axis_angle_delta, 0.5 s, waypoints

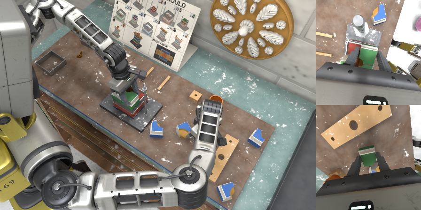R 523 -252 925, 1 0 -100, -100 -5 -1, 44. L 406 26 988, 7 -25 -97, -96 -28 0, 52. Base. Camera 96 -516 1893, 34 42 -84, 78 -62 0

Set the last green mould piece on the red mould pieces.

right position: 0.5 0.8 3.7; rotation: -0.02 0.12 0.99 0.5; gripper: 3.3
left position: 0.6 0.9 3.3; rotation: 0.19 0.15 0.97 2.1
base: 0.0 0.0 0.0
